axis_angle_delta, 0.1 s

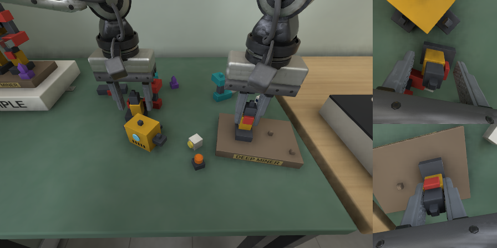R 394 -72 59, 0 0 -100, 5 100 0, 23. L 424 174 41, 0 0 -100, -11 99 0, 55. Base. Head 8 45. Camera 121 11 297, 70 10 -70, 14 -99 0

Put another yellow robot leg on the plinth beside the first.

right position: 0.0 0.0 0.0; gripper: 1.1
left gripper: 1.7
base: 0.0 0.0 0.0
